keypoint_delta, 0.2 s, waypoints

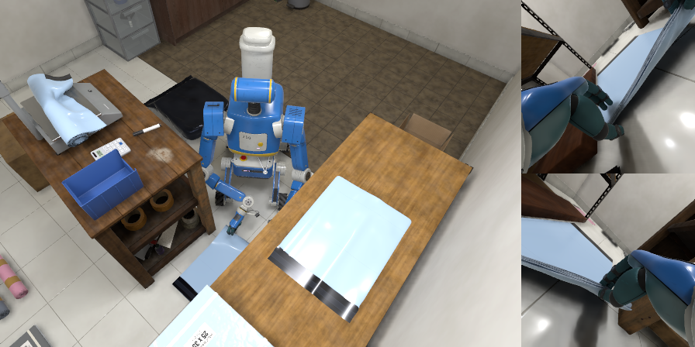R -143 1882 838, -24 93 -28, -59 -37 -72, 6, tips 14 36 123, 21 55 126, 5 59 127. L 44 1934 729, -19 95 -24, 60 30 74, 47, tips 15 -16 125, 21 -78 126, 4 -77 126. Base. Camera 1967, 1 83 56, 100 -1 0

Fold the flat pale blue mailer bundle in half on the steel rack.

R503485504486492483494494492t505526489i498477489m500486493 L511507513485499481483481479t500500500i500499500m500499500 B500500500
